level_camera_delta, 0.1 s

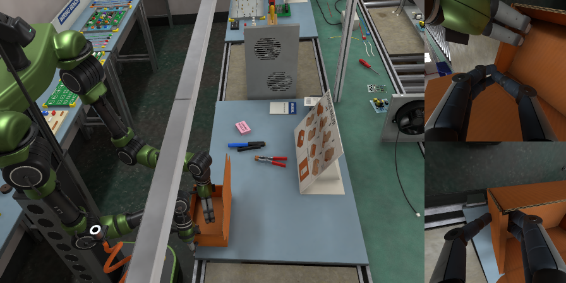R -208 1301 797, 15 96 23, 4 -24 97, 5, tips 0 -13 143, 12 9 145, -12 9 146. L -143 1214 836, 10 71 -70, -10 71 70, 0, tips 0 2 144, 12 -6 146, -12 -6 147. Base. Camera 1342, -8 69 72, 99 11 0

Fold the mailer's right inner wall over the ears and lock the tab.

R522501499500503500495t500509497i500492497m500494498 L495484565500500500500t500494497i500507497m500507497 B500500500
